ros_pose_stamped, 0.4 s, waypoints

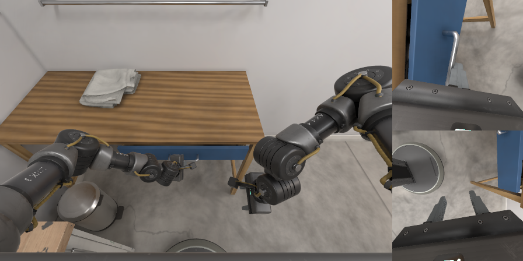R 318 -165 902, 17 14 -98, 99 -1 17, 55. L 537 60 724, 59 -25 -77, -79 1 -61, 0. Base. Head 0 52. Camera 124 0 1520, 62 0 -79, 0 -100 0
right_pose: {position: {x: 0.3180, y: -0.1648, z: 0.9020}, orientation: {x: 0.700, y: 0.705, z: 0.109, w: 0.012}}
right_gripper: {position: 0.0551}
left_pose: {position: {x: 0.5370, y: 0.0602, z: 0.7243}, orientation: {x: -0.632, y: 0.695, z: -0.310, w: 0.144}}
left_gripper: {position: 0.0000}
base: {forward: 0.0000, left: 0.0000, turn_left: 0.000}
head: {pan: 0.000, tilt: 0.909}

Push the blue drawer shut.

right_pose: {position: {x: 0.3186, y: -0.1649, z: 0.9017}, orientation: {x: 0.700, y: 0.705, z: 0.109, w: 0.012}}
left_pose: {position: {x: 0.5479, y: 0.0602, z: 0.7251}, orientation: {x: -0.633, y: 0.694, z: -0.311, w: 0.146}}
base: {forward: -0.0001, left: 0.0000, turn_left: 0.000}
